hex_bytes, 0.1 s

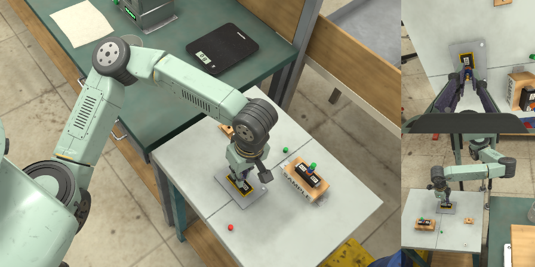R 112 822 387, 0 100 0, 88 0 48, 13. Base. Camera 884, 1 85 53, 100 -1 0

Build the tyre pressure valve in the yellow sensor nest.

8008008007FC80386CEE7800800800
